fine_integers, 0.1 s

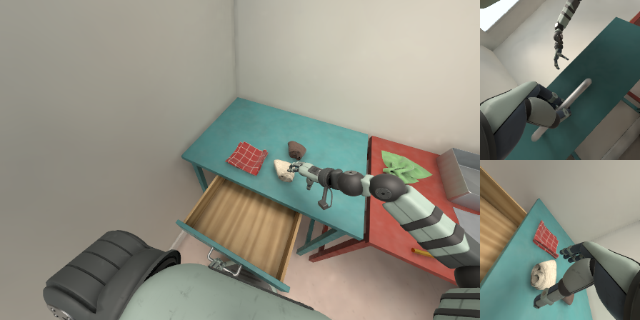R 511 -98 951, 23 11 -97, 49 84 21, 81, tips 12 -10 103, 18 89 104, 3 90 105, -11 90 102. L 164 112 699, 76 -34 -55, -51 21 -84, 0, tips 15 -34 103, 18 -43 106, 3 -37 101, -11 -39 102. Base. Head 18 52. Camera 126 21 1496, 58 19 -79, 31 -95 0
51057,-9799,95124,7932,28338,2555,8060,1235,-1033,10327,1762,8895,10428,335,8955,10523,-1055,9036,10225,16416,11179,69912,-13111,19959,-10822,0,1465,-3403,10285,1809,-4311,10559,341,-3657,10100,-1079,-3863,10248,0,0,0,3142,9089

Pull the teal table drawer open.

50982,-9751,95182,7923,28322,2539,8060,1244,-1063,10345,1755,8891,10435,341,8976,10520,-1048,9031,10229,15399,11656,70103,-13052,19988,-10775,0,1807,-6485,8349,1492,-1863,9184,393,-3431,9951,-1078,-3943,10246,10,6,1,3136,9089
